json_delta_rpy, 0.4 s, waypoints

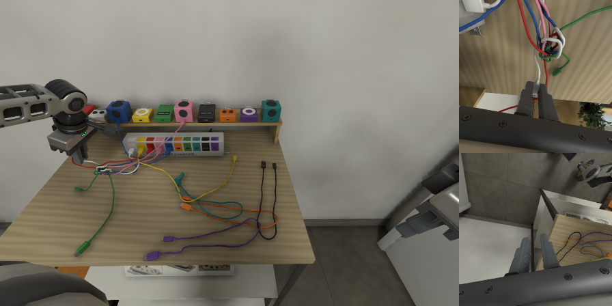R 392 -167 194, 11 14 -98, -78 63 0, 19. L 322 613 98, -9 32 -94, -96 -28 0, 11. Base. Head 25 42. Camera 116 35 504, 67 31 -67, 42 -91 0

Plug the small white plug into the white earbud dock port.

{"right": {"position": {"x": 0.0, "y": -0.1, "z": 0.0}}, "left": {"position": {"x": -33.8, "y": 15.9, "z": -21.6}, "rotation": {"roll": 0.2, "pitch": 0.5, "yaw": 7.1}, "grip": 0.00}, "base": {"forward": 0.2, "left": 0.1, "turn_left": 0.0}}
